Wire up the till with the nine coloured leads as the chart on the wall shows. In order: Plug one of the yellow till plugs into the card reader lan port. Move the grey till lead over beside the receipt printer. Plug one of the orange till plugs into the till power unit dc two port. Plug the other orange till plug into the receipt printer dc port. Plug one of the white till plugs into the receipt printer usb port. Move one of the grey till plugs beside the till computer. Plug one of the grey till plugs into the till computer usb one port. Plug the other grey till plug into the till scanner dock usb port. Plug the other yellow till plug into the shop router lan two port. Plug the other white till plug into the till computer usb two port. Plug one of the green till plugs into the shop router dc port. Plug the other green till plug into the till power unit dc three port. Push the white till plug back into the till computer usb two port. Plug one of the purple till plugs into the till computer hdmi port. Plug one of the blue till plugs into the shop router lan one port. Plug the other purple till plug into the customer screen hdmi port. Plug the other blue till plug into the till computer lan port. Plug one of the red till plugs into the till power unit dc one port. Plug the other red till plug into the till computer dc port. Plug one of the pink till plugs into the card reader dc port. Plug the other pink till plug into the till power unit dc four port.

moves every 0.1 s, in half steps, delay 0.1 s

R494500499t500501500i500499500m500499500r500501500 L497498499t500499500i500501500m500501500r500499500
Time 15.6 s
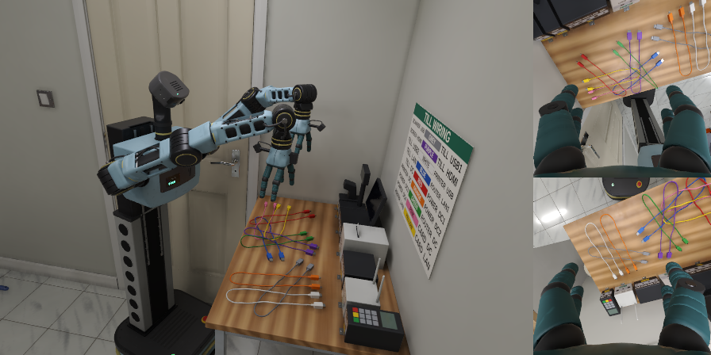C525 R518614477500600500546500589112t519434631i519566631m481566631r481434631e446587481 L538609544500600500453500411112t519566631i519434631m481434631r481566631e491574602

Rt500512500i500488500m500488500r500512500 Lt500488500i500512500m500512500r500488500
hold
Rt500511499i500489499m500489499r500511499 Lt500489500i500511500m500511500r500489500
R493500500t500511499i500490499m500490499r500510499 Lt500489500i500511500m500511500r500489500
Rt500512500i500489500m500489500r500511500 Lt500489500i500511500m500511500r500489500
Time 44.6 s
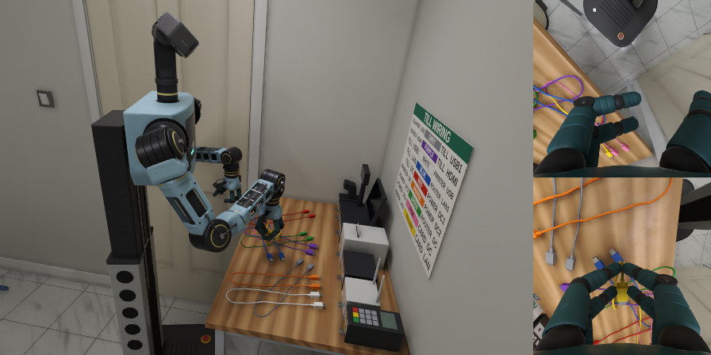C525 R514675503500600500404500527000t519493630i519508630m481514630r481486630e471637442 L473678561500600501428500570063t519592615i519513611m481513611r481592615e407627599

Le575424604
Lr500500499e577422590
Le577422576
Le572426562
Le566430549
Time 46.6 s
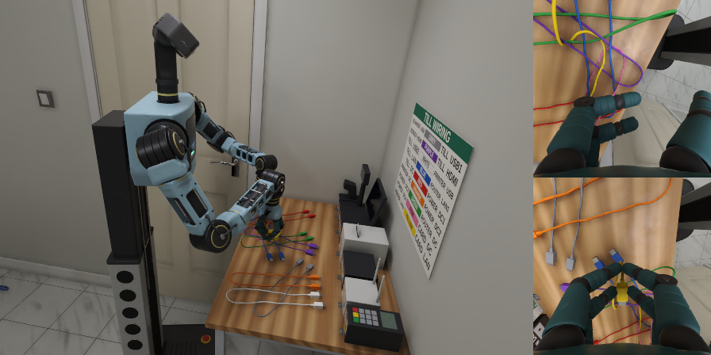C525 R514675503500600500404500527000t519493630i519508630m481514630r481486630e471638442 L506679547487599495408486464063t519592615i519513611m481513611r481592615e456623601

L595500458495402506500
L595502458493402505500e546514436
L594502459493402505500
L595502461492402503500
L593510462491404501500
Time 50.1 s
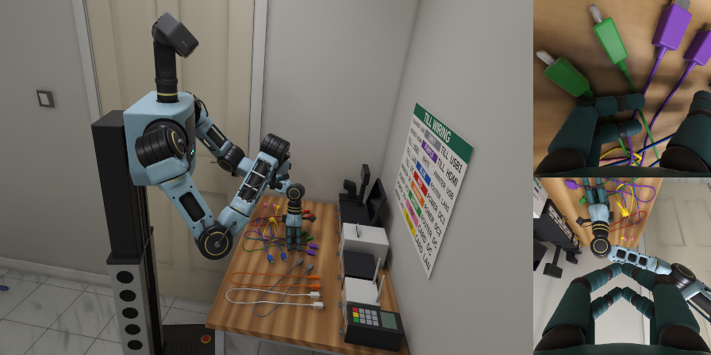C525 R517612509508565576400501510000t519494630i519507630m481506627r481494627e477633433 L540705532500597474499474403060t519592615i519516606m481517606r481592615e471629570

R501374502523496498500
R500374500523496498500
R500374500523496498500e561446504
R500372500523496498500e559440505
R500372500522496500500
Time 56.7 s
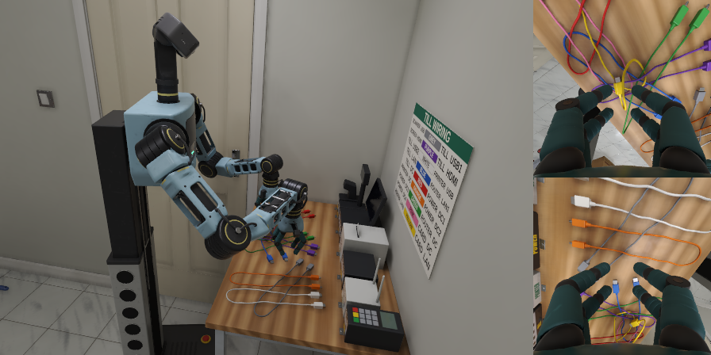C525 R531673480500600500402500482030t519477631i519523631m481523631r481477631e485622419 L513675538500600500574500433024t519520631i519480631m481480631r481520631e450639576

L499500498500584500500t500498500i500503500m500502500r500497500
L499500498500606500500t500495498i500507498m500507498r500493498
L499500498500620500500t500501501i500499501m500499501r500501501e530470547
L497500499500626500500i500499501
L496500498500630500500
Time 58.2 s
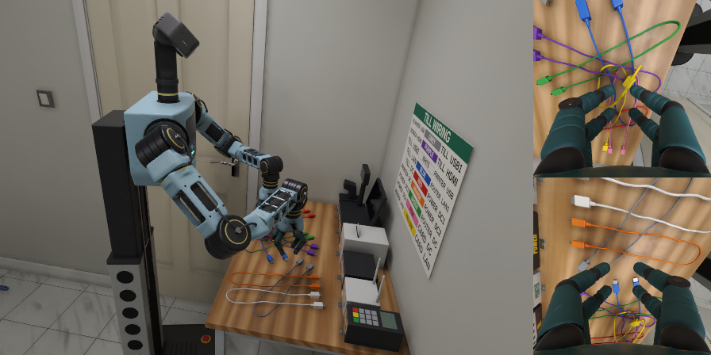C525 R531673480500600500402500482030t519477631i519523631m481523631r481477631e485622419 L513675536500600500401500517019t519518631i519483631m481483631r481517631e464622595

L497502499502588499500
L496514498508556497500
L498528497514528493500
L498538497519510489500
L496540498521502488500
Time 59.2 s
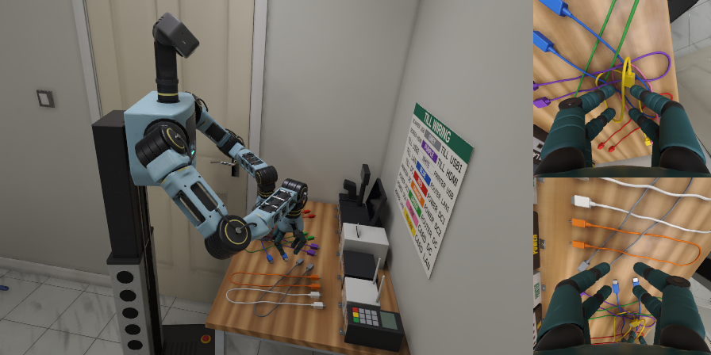C525 R531673480500600500402500482030t519477631i519523631m481523631r481477631e485622419 L513683536508599512416500554019t519518631i519483631m481483631r481517631e467622593

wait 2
Lt500495500i500505500m500505500r500494500
hold
Lt500495500i500505500m500506500r500494500
Lt500495500i500505500m500506500r500494500
Lt500495500i500505500m500505500r500494500
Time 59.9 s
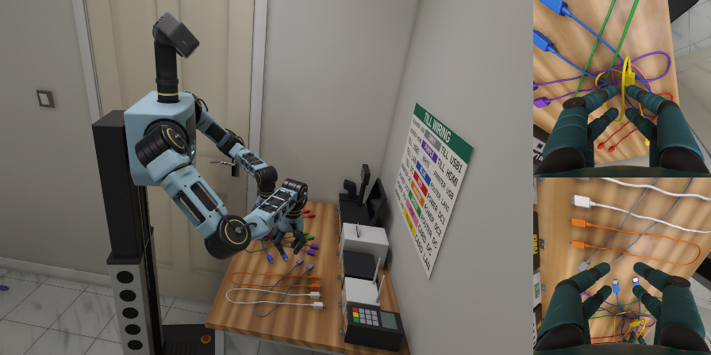C525 R531673480500600500402500482030t519477631i519523631m481523631r481477631e485622419 L513683536508599512416500554007t519512631i519488631m481489631r481511631e467622593

Lt500495500i500505500m500506500r500494500
Lt500495500i500505500m500506500r500494500
Lt500495500i500506500m500506500r500493500
Lt500494500i500507500m500508499r500492499
Lt500496499i500504499m500505498r500495498
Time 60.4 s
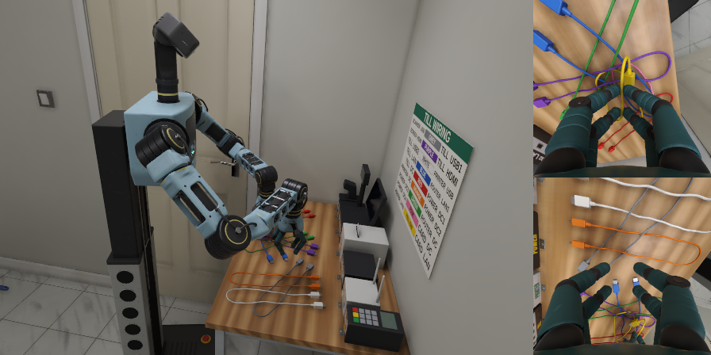C525 R531673480500600500402500482030t519477631i519523631m481523631r481477631e485622419 L513683536508599512416500554001t519508633i519491633m481491633r481507633e467622593

Lt500485492i500521489m500523488r500478488
Lt500474484i500536475m500538474r500463474
Lt500467477i500544462m500545461r500455461
Lt500468478i500543463m500544462
Li500542464r500457462
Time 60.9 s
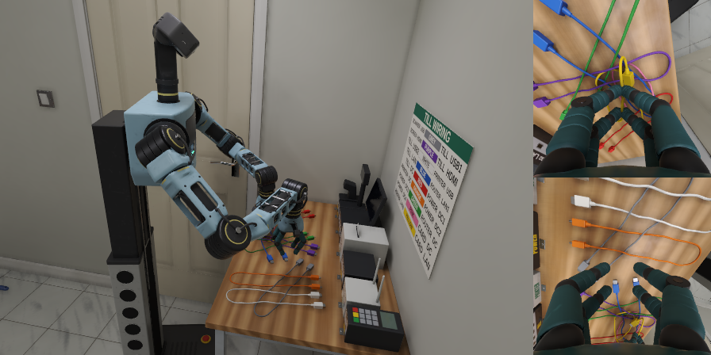C525 R531673480500600500402500482030t519477631i519523631m481523631r481477631e485622419 L513683536508599512416500554000t518504631i519494632m481494633r481504632e467622593

Lt501471480i500542465
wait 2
L497496499
L497476495498500501500
L495452489497500502500
L491428477493500505500
L488416465492498506500
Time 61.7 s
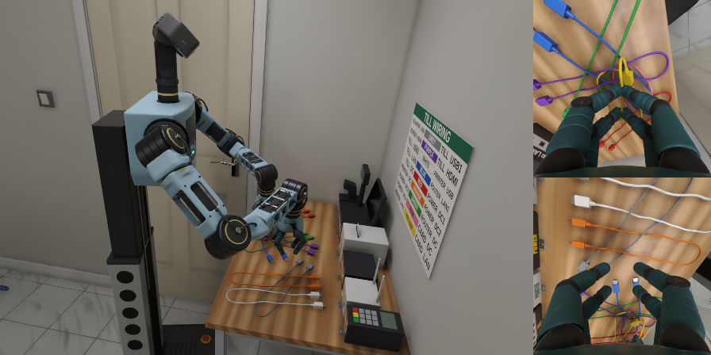C525 R531673480500600500402500482030t519477631i519523631m481523631r481477631e485622419 L513677534507599511416500554000t518504631i519494632m481494633r481504632e468621593

L479428442490494507500e529494472
L474448421490490507500
L470474404490488507500
L469490400490488507500
L469498407490488507500
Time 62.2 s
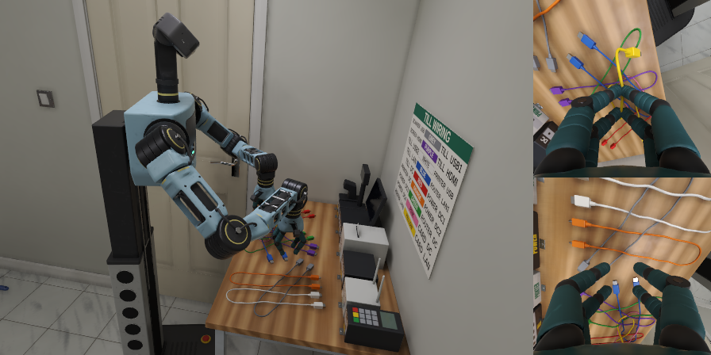C525 R531673480500600500402500482030t519477631i519523631m481523631r481477631e485622419 L509667521503600505413500550000t518504631i519494632m481494633r481504632e473622584

L473500422491490504500
L481500448494492502500
hold
hold
L497498499
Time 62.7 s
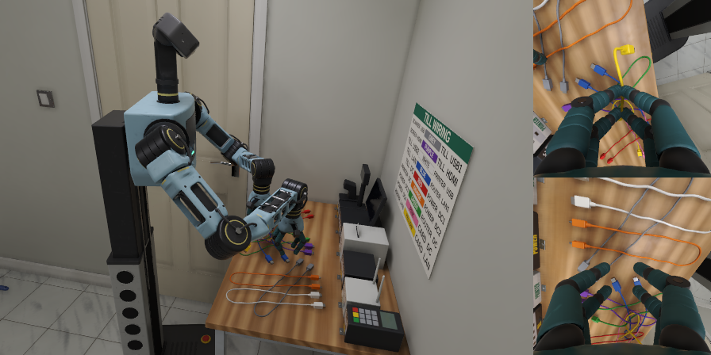C525 R531673480500600500402500482030t519477631i519523631m481523631r481477631e485622419 L505667508500600501410500544000t518504631i519494632m481494633r481504632e474625577

hold
hold
hold
hold
hold
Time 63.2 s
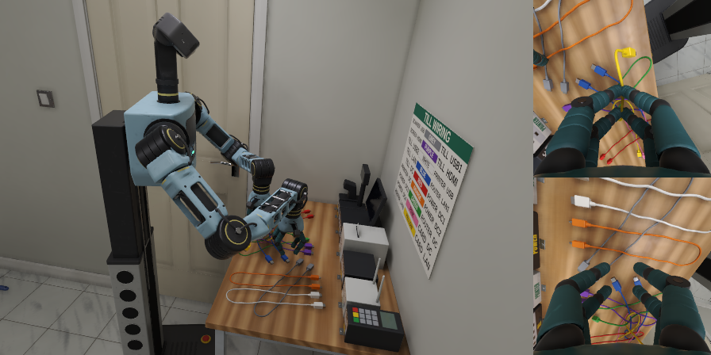C525 R531673480500600500402500482030t519477631i519523631m481523631r481477631e485622419 L505667508500600500410500544000t518504631i519494632m481494633r481504632e474625577

hold
hold
hold
hold
hold
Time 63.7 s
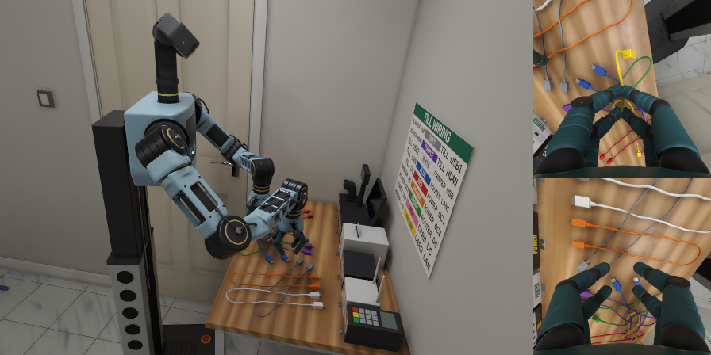C525 R531673480500600500402500482030t519477631i519523631m481523631r481477631e485622419 L505667508500600500410500544000t518504631i519494632m481494633r481504632e474625577

hold
hold
hold
hold
hold
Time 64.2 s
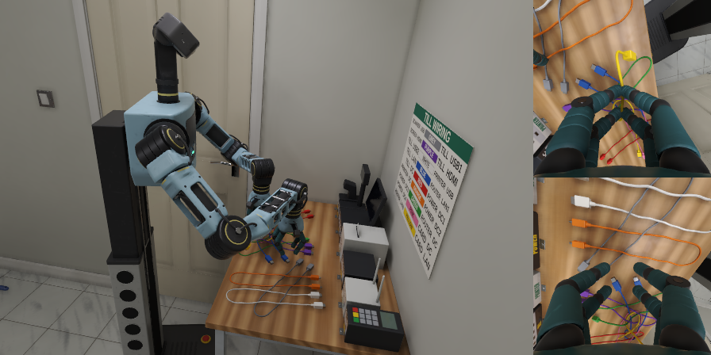C525 R531673480500600500402500482030t519477631i519523631m481523631r481477631e485622419 L505667508500600500410500544000t518504631i519494632m481494633r481504632e474625577

hold
hold
hold
L498504494487496506500
L501510487472492512500
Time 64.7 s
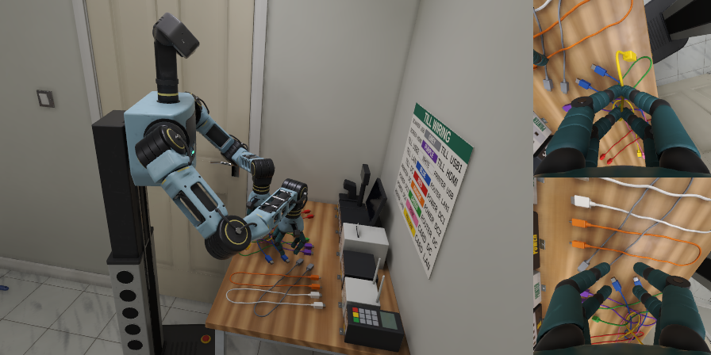C525 R531673480500600500402500482030t519477631i519523631m481523631r481477631e485622419 L505667508500600500410500544000t518504631i519494632m481494633r481504632e473625577

L500516483461488517500r500458463
L502522482456486518500
L503534483460488516500
L504546488469490512500
L502554492480494506500
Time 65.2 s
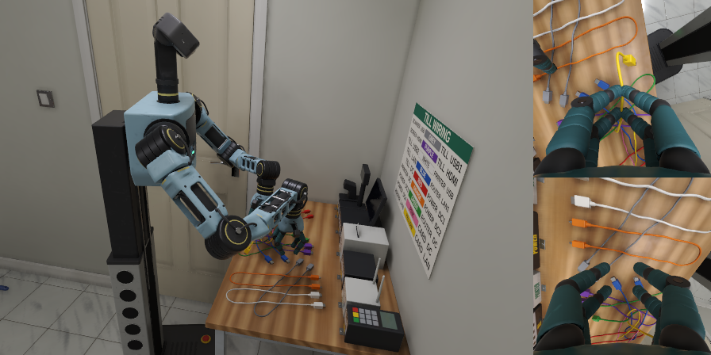C525 R531673480500600500402500482030t519477631i519523631m481523631r481477631e485622419 L505673504489595472407500537000t518504631i519494632m481494633r481504632e467629580

L501552497
L499536498
hold
hold
hold
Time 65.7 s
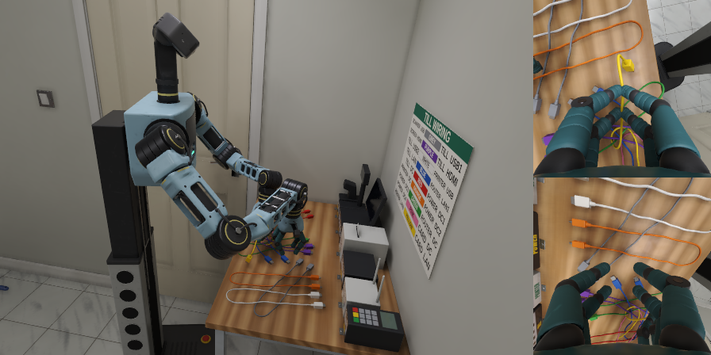C525 R531673480500600500402500482030t519477631i519523631m481523631r481477631e485622419 L506680503488594468407500536000t518504631i519494632m481494633r481504632e464631580

hold
hold
hold
hold
L498508487506500498500
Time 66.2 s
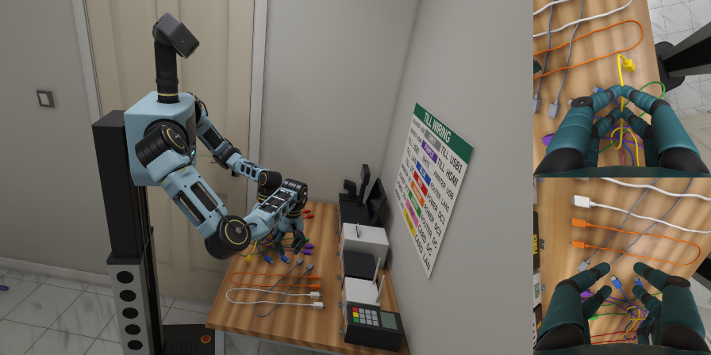C525 R531673480500600500402500482030t519477631i519523631m481523631r481477631e485622419 L506680503488594468407500536000t518504631i519494632m481494633r481504632e464631580

L498518480514500495500
L503524493522500492500
L508526519525500490500
L513526540526500489500
L513528550525500490500
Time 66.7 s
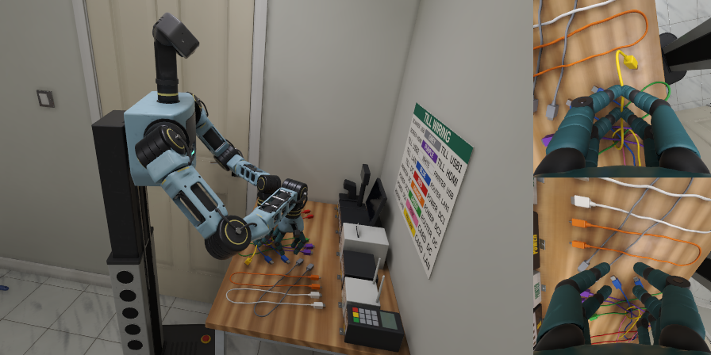C525 R531673480500600500402500482030t519477631i519523631m481523631r481477631e485622419 L507684503492597479407500536000t518504631i519494632m481494633r481504632e467630577

L512530552525500490500
L511534551523500491500
L510534546520500491500
L510530542519500492500
L506520530
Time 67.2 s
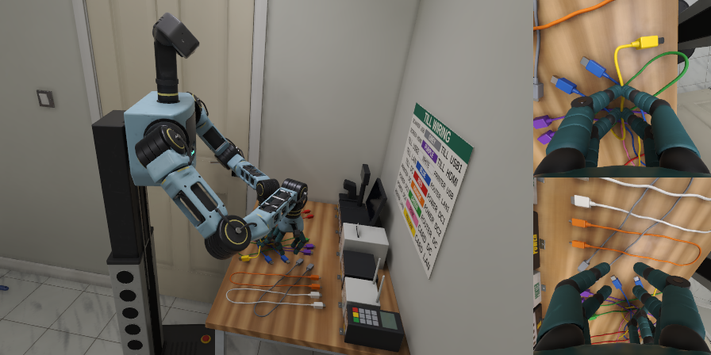C525 R531673480500600500402500482030t519477631i519523631m481523631r481477631e485622419 L510691513498600495407500536000t518504631i519494632m481494632r481504632e467630578

L501510516508500497500
hold
hold
hold
L494488495492500503500
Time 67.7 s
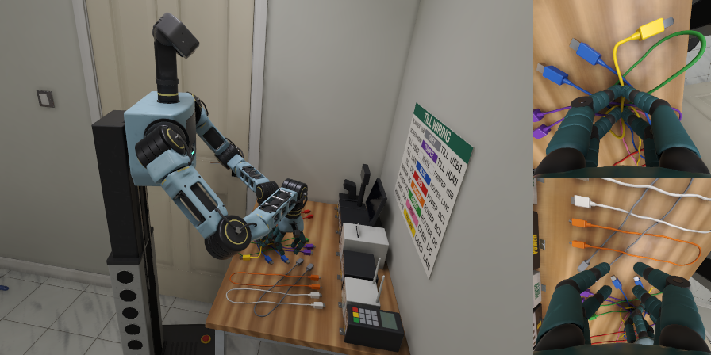C525 R531673480500600500402500482030t519477631i519523631m481523631r481477631e485622419 L510693516500600500407500535000t518504631i519494632m481494632r481504632e467630579

L490474485483500507500
L485460479474500508500
L482452471469498512500
L481448465466496511500
L480450460469494512500
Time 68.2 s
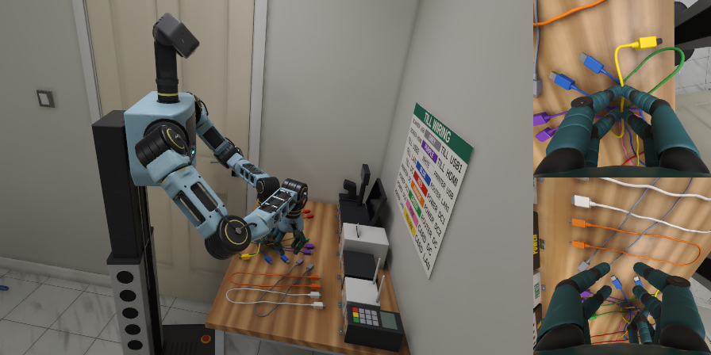C525 R531673480500600500402500482030t519477631i519523631m481523631r481477631e485622419 L508687512495599486406500535000t518504631i519494632m481494632r481504632e465630582

L482452456474490508500e497502502
L483456451478486508500e500502493
L484462445485486506500
L485470443488488504500
L489482449
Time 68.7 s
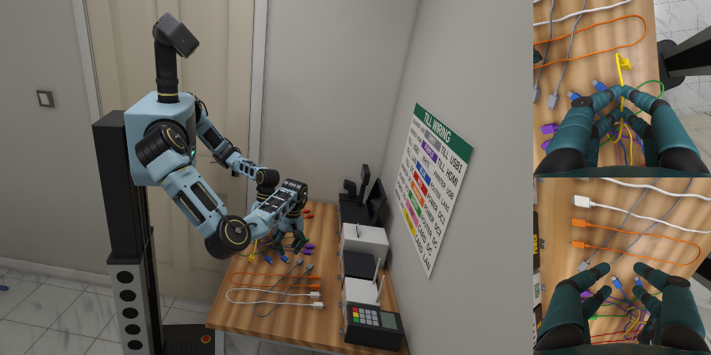C525 R531673480500600500402500482030t519477631i519523631m481523631r481477631e485622419 L505678502491595470404500527000t518504631i519494632m481494632r481504632e464631580

L492490457496496501500
L495496475
L495498486
hold
hold
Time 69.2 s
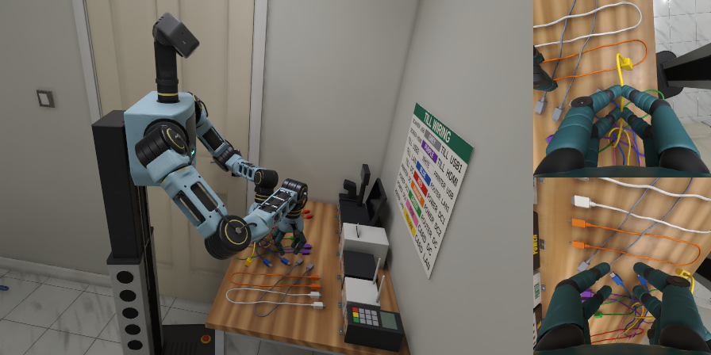C525 R531673480500600500402500482030t519477631i519523631m481523631r481477631e485622419 L504676495491594467403500525000t518504631i519494632m481494632r481504632e465631576

hold
L499516496504502499500
L503532493510502498500
L508544502518508495500
L513546515523512491500
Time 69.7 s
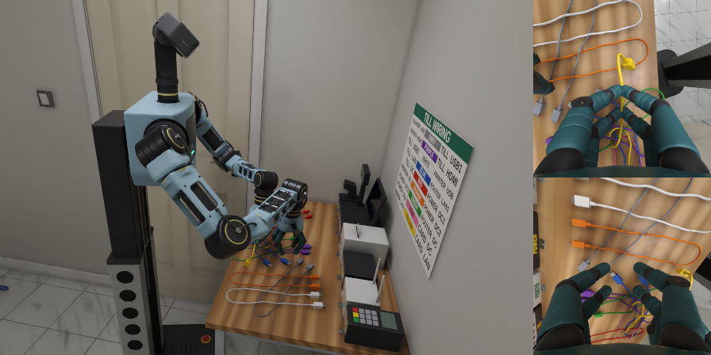C525 R531673480500600500402500482030t519477631i519523631m481523631r481477631e485622419 L504679495492595470403500526000t518504631i519494632m481494632r481504632e466632574

L517542532528516491500
L518540541528514491500
L517538546526510492500
L516536547525506490500
L512536545523502491500
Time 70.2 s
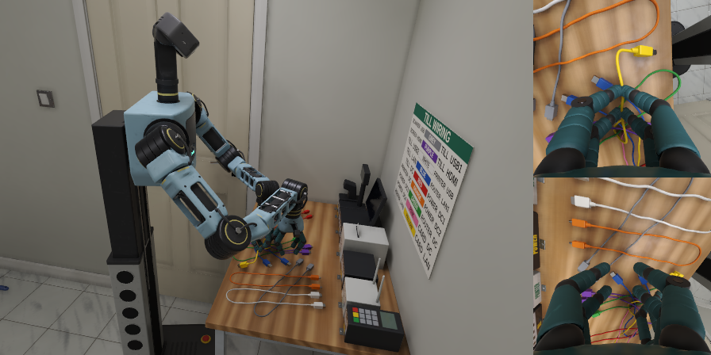C525 R531673480500600500402500482030t519477631i519523631m481523631r481477631e485622419 L508688502495599489406500535000t518504631i519494632m481494632r481504632e469630572

L511532541520502491500
L508522529
L503510515508500497500
hold
hold
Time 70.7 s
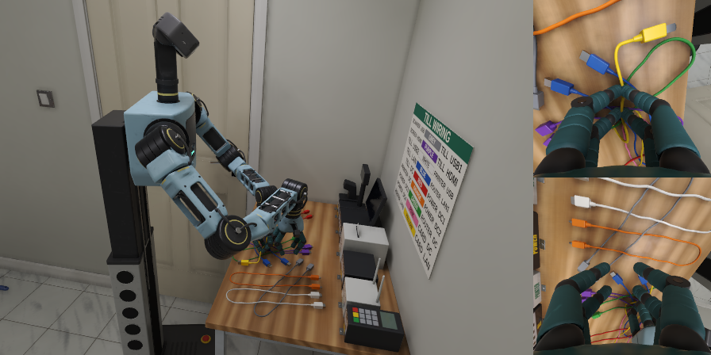C525 R531673480500600500402500482030t519477631i519523631m481523631r481477631e485622419 L510693508500600500406500535000t518504631i519494632m481494632r481504632e469630572

L498500501
hold
L497498499500498500500
L497496495500492500500
L496492491500484500500
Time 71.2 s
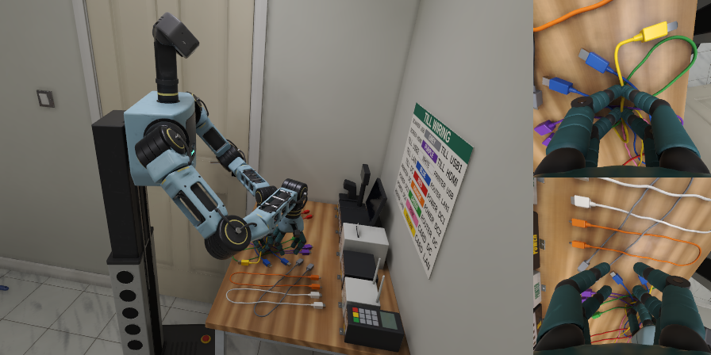C525 R531673480500600500402500482030t519477631i519523631m481523631r481477631e485622419 L510693508500600500406500535000t518504631i519494632m481494632r481504632e469630572

L496494488499480498500
L497496485499478498500
L496502483500476500500
L496506483500478500500
hold
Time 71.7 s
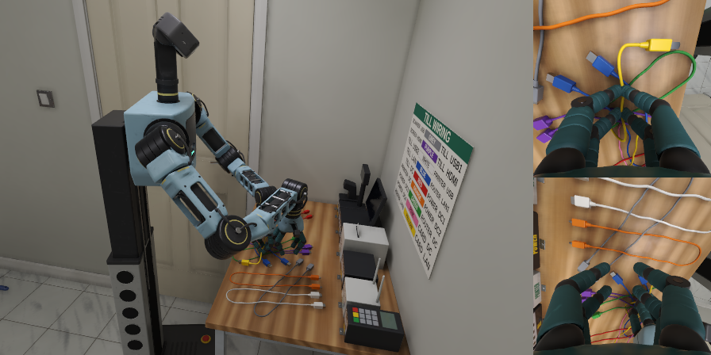C525 R531673480500600500402500482030t519477631i519523631m481523631r481477631e485622419 L510693505500600500402500520000t518504631i519494632m481494632r481504632e469631569

L497504495
hold
hold
hold
hold
hold
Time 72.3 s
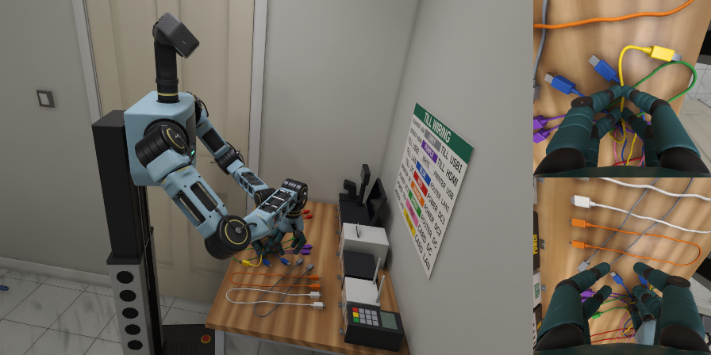C525 R531673480500600500402500482030t519477631i519523631m481523631r481477631e485622419 L510694504500600500401500516000t518504631i519494632m481494632r481504632e468631568

L498498501
L499498503
hold
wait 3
Rt500504500i500496500m500496500r500504500 Lt500472480i500541465m500543463
Rt500507498i500489497m500490497r500510497 Lt500481487i500531477m500532476r500469476
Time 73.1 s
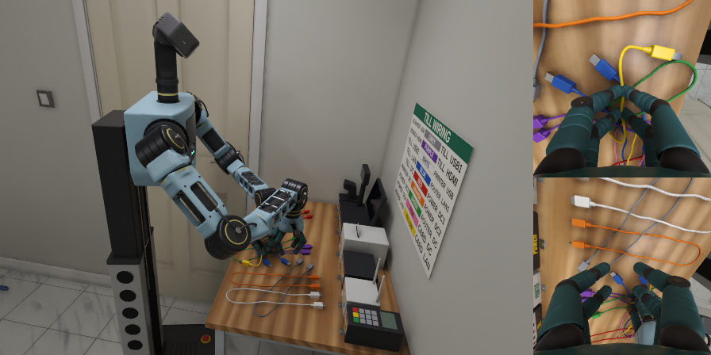C525 R531673480500600500402500482030t519477631i519523631m481523631r481477631e485622419 L510694505500600500401500516000t518504631i519494632m481494632r481504632e468631568

Rt500503500i500497500m500497500r500503500 Lt500500497i500507494m500508493r500494493
Rt500508497i500487496m500488496r500513496 Lt500514500i500488499m500488498r500514498
Rt500499501i500503501m500502501r500498501 Lt500516501i500485500m500485499r500517499
Lt500515501i500484500m500484500r500516500
Lt500506501i500492501m500492501r500508501
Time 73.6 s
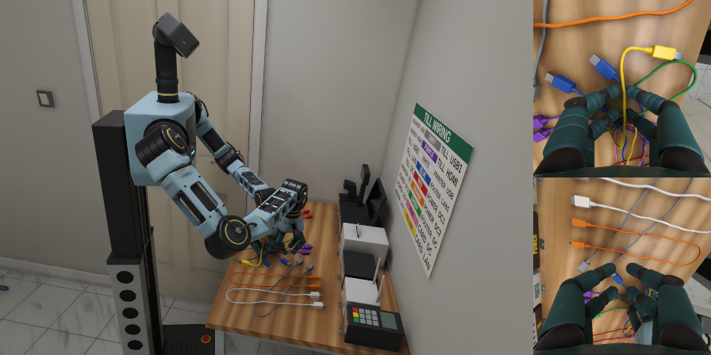C525 R531673480500600500402500482015t519484630i519514630m481515629r481486630e485622419 L510694505500600500401500516018t518518631i519484631m481484631r481516630e468631568

Lt500501500i500498500m500498500r500502500
Lt500498500
Lm500501500r500499500
Li500501500
hold
L498496501
L500476507
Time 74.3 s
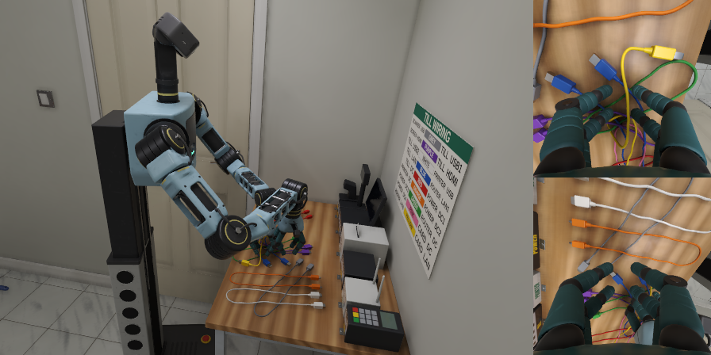C525 R531673480500600500402500482022t519481631i519519631m481519631r481481631e485622419 L510694505500600500401500516024t518520631i519480631m481480631r481520631e468631568

L503454518
L511436544500506500500
R495500503500496500500 L519432570500512500500
R477502506500478500500 L529440594500518500500
R456506511500456500500 L535454610500520500500e507464580
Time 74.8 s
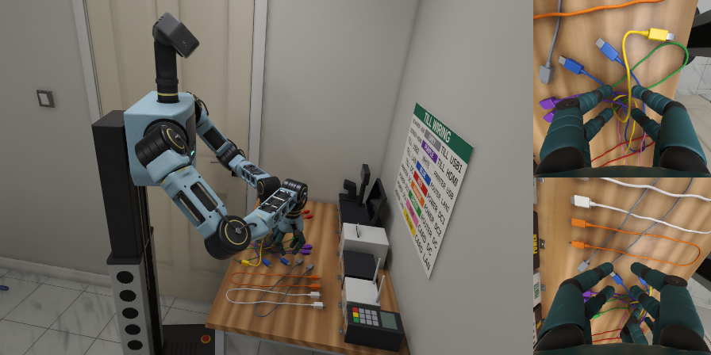C525 R530673480500600500402500479022t519481631i519519631m481519631r481481631e485622418 L513683514500600500402501521024t518520631i519480631m481480631r481520631e469628577

R434510514500430500500 L540466618501522502500
R418514515500414500500 L542470620501524502500
R409516517500404500500 L542474620501524502500
R406520519500400500500 L539474616502524499500
R406526522500400500500e498492487 L533478601502520499500
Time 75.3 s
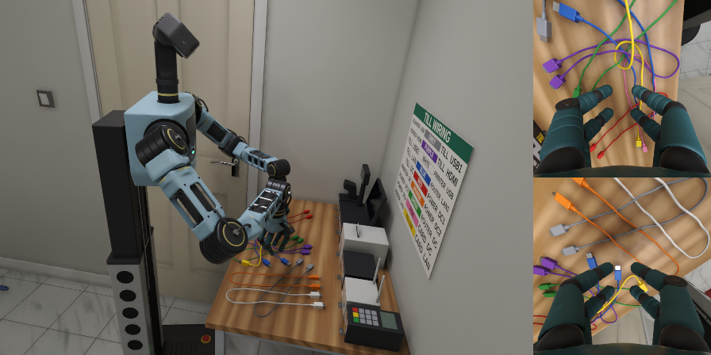C525 R515676484501600500430501428022t519481631i519519631m481519631r481481631e483622414 L522676538500600500407500537024t518520631i519480631m481480631r481520631e468620593

R407534523498406501500e505490494 L527482581502516499500
R423546522499430503500e505496504 L516488552500510500500
R444552522501456502500e507500510 L508494526
R467542513501480502500e504502509
hold
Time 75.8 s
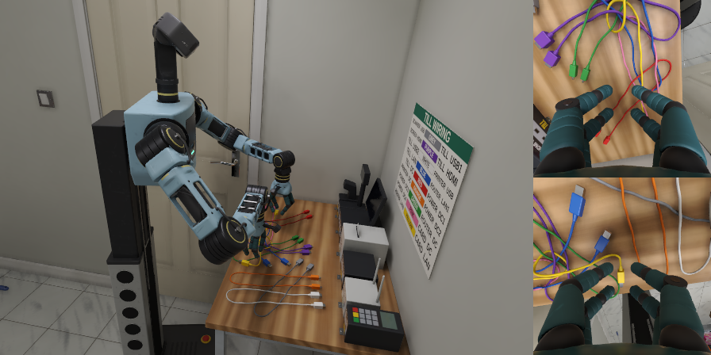C525 R500685488500600500471500404022t519481631i519519631m481519631r481481631e484621414 L526674549500600499410500544024t518520631i519480631m481480631r481520631e467617599

hold
hold
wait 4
L498500497
hold
hold
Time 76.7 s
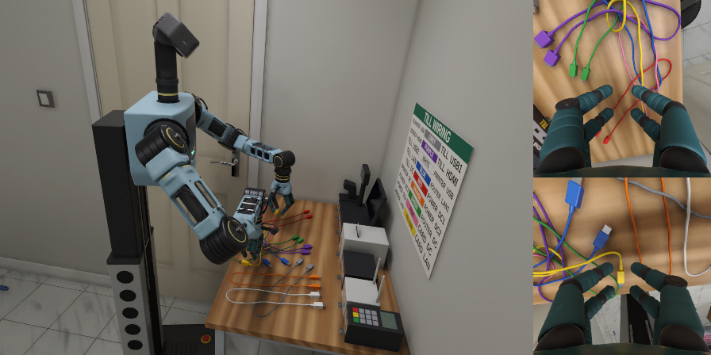C525 R500686488500600500471500404022t519481631i519519631m481519631r481481631e484621414 L525674549500600500410500544024t518520631i519480631m481480631r481520631e467617599

hold
Rt500501500i500499500r500501500 L501500494501484502500
Rt500505498i500493498m500494498r500506498 L504502488502466503500
Rt500501500i500499500m500500501r500501500 L508502480502442506500
Rt500505499i500493498m500493498r500507498 L510504476503424508500
Rt500498501i500501501m500502501r500498501 L511506470501410509500
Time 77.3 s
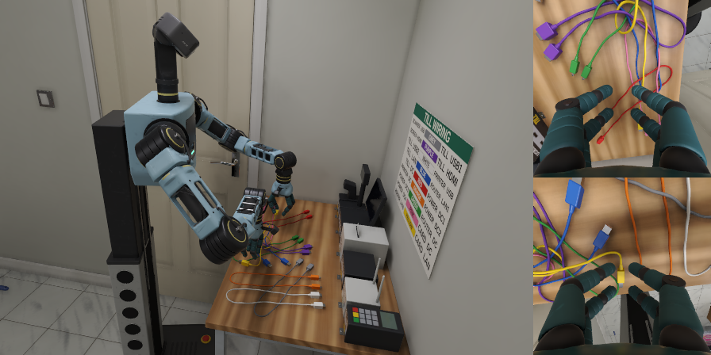C525 R500686488500600500471500404016t519484631i519516630m481517631r481484630e484621414 L526675547498600500403498524024t518520631i519480631m481480631r481520631e469619594

Rt500499501m500501501r500498501 L513506469501404509500
Ri500503501r500497501 L513506469498402508500
L513506469497402507500
L513506469496402508500
R498504501 L511506470495402506500e502516467
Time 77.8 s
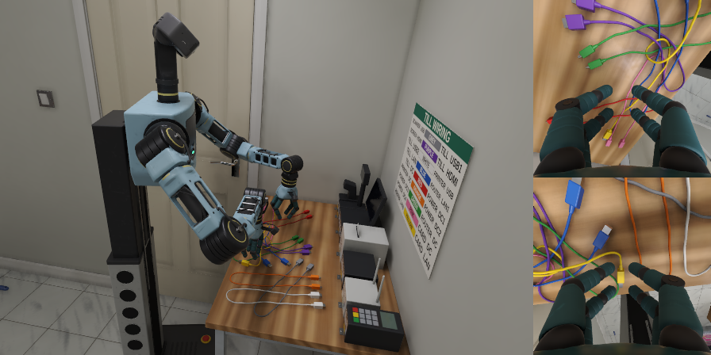C525 R500686488500600500471500404017t519483632i519517631m481517631r481483631e484621414 L529676541492600496410491458024t518520631i519480631m481480631r481520631e471623585

R498526501 L511506470495402506500e499516471
R497550502500502500500e501506512 L511506470493402505500
R497566502e505504514 L511506470492402503500
R498564501e505504514 L511506470492402503500
R498546501 L511508470491402501500
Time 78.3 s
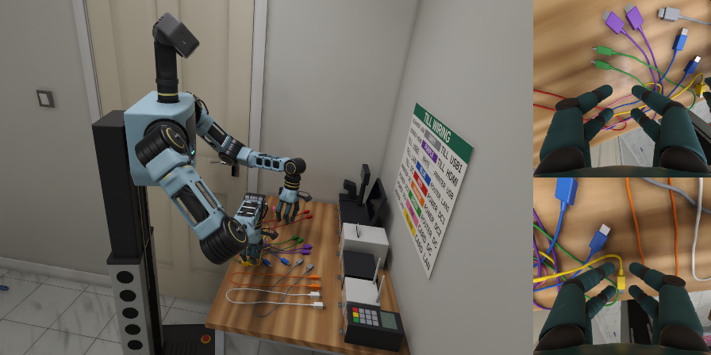C525 R500695489500600500470500405018t519483632i519517631m481517631r481483631e484622416 L533678534494599485466484408024t518520631i519480631m481480631r481520631e469627580

L511506470490402500500
R497508499 L511506470490402500500
L511510470489402498500
L509526472491404497500
L509542472492410496500
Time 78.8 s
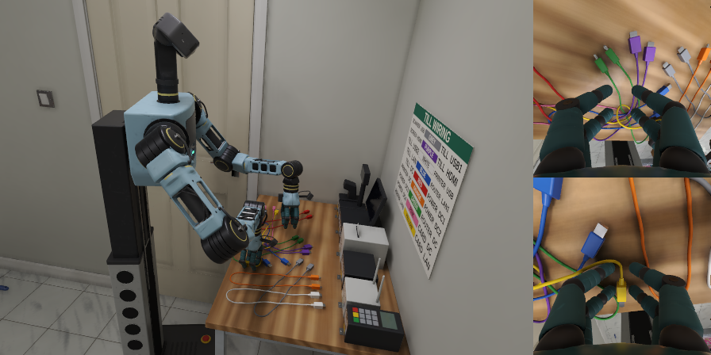C525 R500698489500600500470500405018t519483632i519517631m481517631r481483631e484623417 L535680528506597478527478406024t518520631i519480631m481480631r481520631e463633574

L505560479495436496500
L501564487498464497500e485512481
L499548496
L498526501
hold
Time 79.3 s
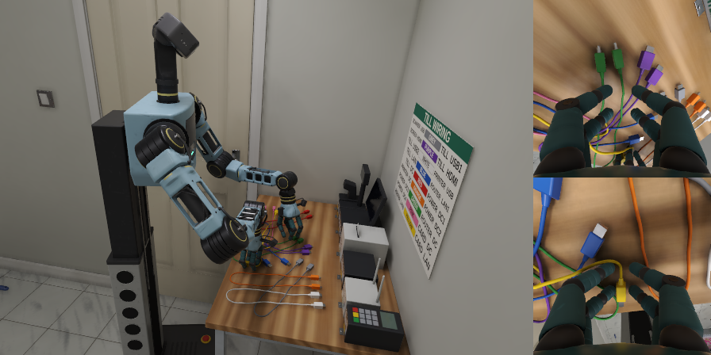C525 R500698489500600500470500405018t519483632i519517631m481517631r481483631e484623417 L537690525515597479557475422024t518520631i519480631m481480631r481520631e460636570

hold
L497500499
hold
Lt500506500i500505500m500505500r500505500
Lt500523500i500516494m500516494r500516501
